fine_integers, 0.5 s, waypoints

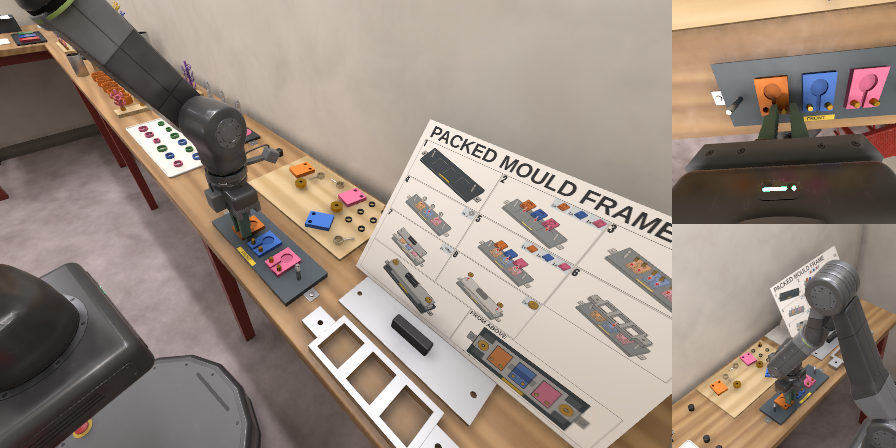R 422 -55 37, 0 0 -100, -14 -99 0, 16. Camera 193 -479 482, 57 44 -69, 63 -78 2
42152,-5481,3655,31324,-2275,-40,1562

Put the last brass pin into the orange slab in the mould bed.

44199,-6894,6595,31348,-2293,6,1862
